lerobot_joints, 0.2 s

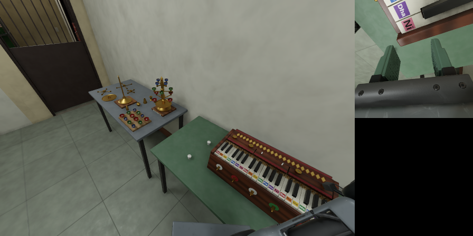R joints 74 21 110 0 49 -110, 178 -408 216, 0 0 -100, 60 -80 0, 53. Torso joints 472. Base. Camera 26 170 792, 78 4 -62, 5 -100 0
{"j1.pos": 73.7, "j2.pos": 20.9, "j3.pos": 109.8, "j4.pos": -0.3, "j5.pos": 49.3, "j6.pos": -110.5, "grip.pos": 56, "t1.pos": 472.0, "forward.pos": 0.0, "left.pos": 0.0, "turn_left.pos": 0.0}

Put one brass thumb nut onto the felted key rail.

{"j1.pos": 81.8, "j2.pos": 19.9, "j3.pos": 114.4, "j4.pos": -0.3, "j5.pos": 45.6, "j6.pos": -121.6, "grip.pos": 56, "t1.pos": 472.0, "forward.pos": 0.0, "left.pos": 0.0, "turn_left.pos": 0.0}
